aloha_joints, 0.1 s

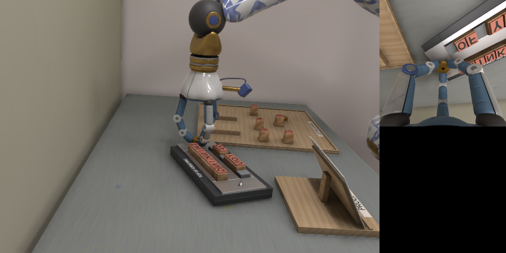R joints -5 58 15 59 -14 65 -31, 655 124 45, 0 0 -100, 65 76 0, 19, tips 0 -17 145, 16 9 145, -15 9 146. Torso joints 541. Base. Camera 697 945 347, -2 -95 -32, -100 0 6
[-0.081, 1.009, 0.259, 1.027, -0.241, 1.137, -0.541, 0.13, 0.000, -0.017, 0.145, 0.016, 0.009, 0.145, -0.015, 0.009, 0.146, 0.541, 0.000, 0.000, 0.000]

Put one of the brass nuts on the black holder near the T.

[-0.094, 1.009, 0.227, 1.026, -0.209, 1.133, -0.398, 0.13, -0.001, 0.011, 0.128, -0.017, -0.010, 0.119, 0.018, -0.013, 0.118, 0.541, 0.000, 0.000, 0.000]
